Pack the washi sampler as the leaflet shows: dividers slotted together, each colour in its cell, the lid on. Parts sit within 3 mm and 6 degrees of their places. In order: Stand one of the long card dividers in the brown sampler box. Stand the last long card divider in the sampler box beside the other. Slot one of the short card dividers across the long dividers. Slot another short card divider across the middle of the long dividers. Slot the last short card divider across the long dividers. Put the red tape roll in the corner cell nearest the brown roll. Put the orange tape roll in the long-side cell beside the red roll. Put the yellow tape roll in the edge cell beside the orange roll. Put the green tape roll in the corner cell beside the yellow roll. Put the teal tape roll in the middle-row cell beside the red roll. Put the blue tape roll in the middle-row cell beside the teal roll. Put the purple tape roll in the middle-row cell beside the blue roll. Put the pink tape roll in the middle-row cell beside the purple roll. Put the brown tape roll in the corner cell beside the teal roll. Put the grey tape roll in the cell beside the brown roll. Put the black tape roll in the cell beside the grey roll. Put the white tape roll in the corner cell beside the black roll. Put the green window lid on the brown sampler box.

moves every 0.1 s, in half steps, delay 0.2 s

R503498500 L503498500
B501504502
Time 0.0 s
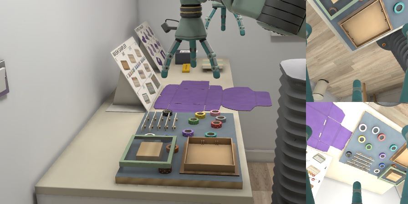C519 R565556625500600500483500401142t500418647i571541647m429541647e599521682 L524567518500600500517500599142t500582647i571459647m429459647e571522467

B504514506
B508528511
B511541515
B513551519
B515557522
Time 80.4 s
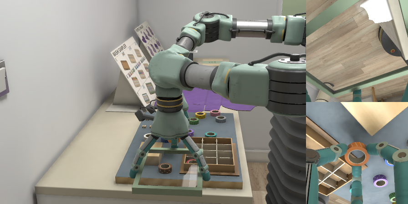C519 R513624532500600500493500600034t500475646i522512645m478512646e546547592 L506611457500600500514500599142t500593639i582453639m417453638e560548410

R533496465500544500500
R533498465500544500500
R533498465500544500500
R533502465500544500500
R533504465500544500500 Li495502503m507503504
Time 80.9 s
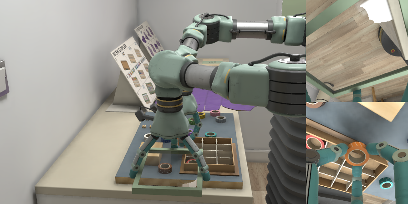C519 R520624524500600500527500596034t500475646i522512646m479512646e545548588 L506611457500600500514500599142t500593639i582453639m417453638e560548410

R532504467500542500500
R526506472500532500500
R518508481500522500500
R510512493
R506514497
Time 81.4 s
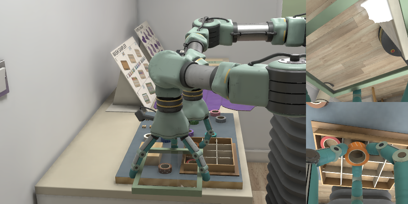C519 R526626517500600501553499585034t500475646i522512646m479512646e544551583 L506611457500600500514500599142t500593639i583452638m418453639e560548410

R503510503
Rm510494496
hold
hold
R503500500499502501500t500506498i492496497m507495497
R503502500t500502499i497499499m503498499
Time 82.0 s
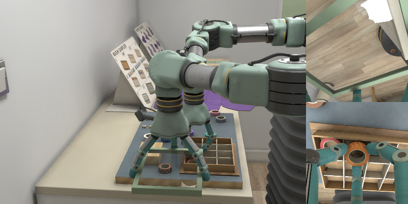C519 R526628517500600500554499584034t500475646i522512646m479512646e544553583 L506611457500600500514500599142t500593639i583452638m418453639e560548410

Rt500499500i501500500m499501500 Lm506502503
R501498501t500498500i502501500m498501500
R501490501t500497500i503501500m497502500
R502484504t500496500i504502500m497502500
R505482515t500494500i505503500m495503500
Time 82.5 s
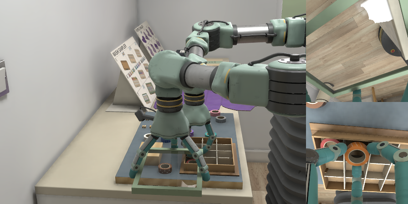C519 R526628516500600500555500583039t500472646i524514646m476513646e544553583 L506611457500600500514500599142t500593639i583452638m418452638e560548410

R509486534500502500500
R514490566500504500500i503502501m496502501
R519492596500508500500t500498501
R523492615500510500500m499501500
R524494620500510500500
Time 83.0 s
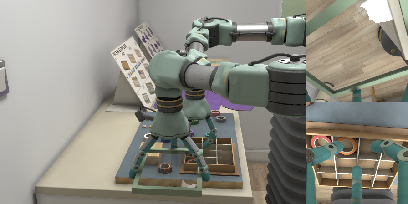C519 R528626526500600500557500582052t500466646i529517647m471517647e546551593 L506611457500600500514500599142t500593639i583452638m418452638e560548410

R524496620500510500500
R524496617501510499500
R524496617501510499500
R523498618501508499500
R524502620500508500500
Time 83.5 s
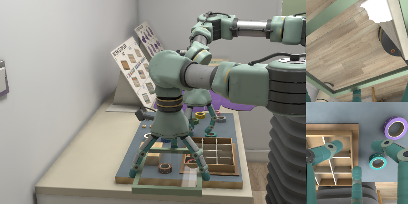C519 R532625553500600500563500577053t500465647i530517647m471517646e554549618 L506611457500600500514500599142t500593639i583452638m418452638e560548410

R524504620500510500500
R526504618500510500500
R524506617501510499500
R524508617501510499500
R524508617500510500500
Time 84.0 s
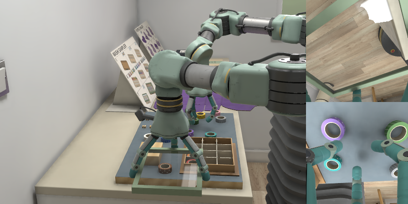C519 R537626580500600500569500572053t500465647i530517647m470517646e570549640 L506611457500600500514500599142t500593639i583452638m418452638e560548410

R524510617500510500500
R523510613500508500500
R518510589500506500500
R513508562500504500500
R508504530
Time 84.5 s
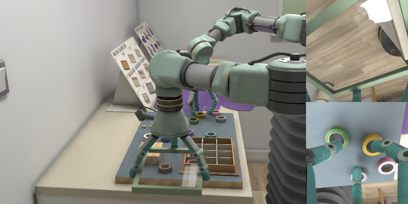C519 R541629606500600499574500567053t500465647i530517647m471517646e589550654 L507611457500600500514500599142t500593639i583452638m418452638e560548410

hold
hold
R501498499
hold
hold
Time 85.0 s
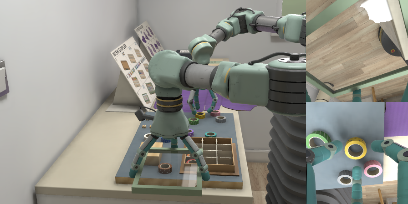C519 R541630610500600499574500567053t500465647i530517647m470517646e592551656 L506611457500600500514500599142t500593639i583452638m418452638e560548410

Li493502503m506502503
hold
R501498496
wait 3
R501512499t500505500i496498500m503498500
R501524499t500506500i495498500m509495500
R501524499t500506500i495498500
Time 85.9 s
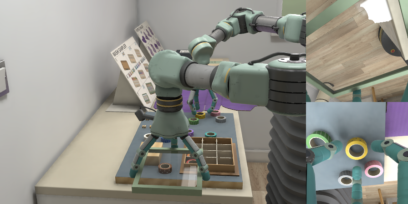C519 R541630609500600500574500567052t500466647i530517647m471517646e591551656 L506611457500600500514500599142t500592639i582452638m418452638e560548410

R501512499t500506500i495497500m504498500
Rt500505500i495497500m502499500
R503496500t500504499i496497499m504498499
R503488500t500506497i493495496m508495497
R503480500t500509496i489493495m511493495
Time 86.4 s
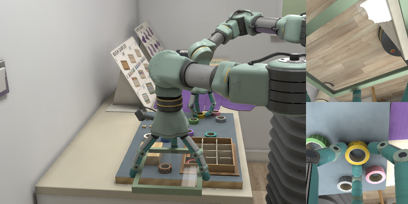C519 R541634609500600500574500567037t500474647i524514647m478513646e590553655 L506611457500600500514500599142t500592639i582452638m418452638e560548410

R501474499t500507497i492495496m508495496
R501476496t500506498m508496497
R500478486
R496482469
R490482435
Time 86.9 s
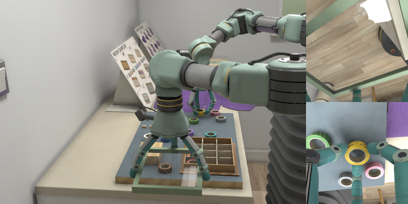C519 R541631609500600500574500567034t500475646i523513646m479512646e591551656 L506611457500600500514500599142t500592639i582452638m418452638e560548410

R485482406501498499500
R480484387501496499500
R480484382500496500500
R482486383499496501500
R482486383499496501500
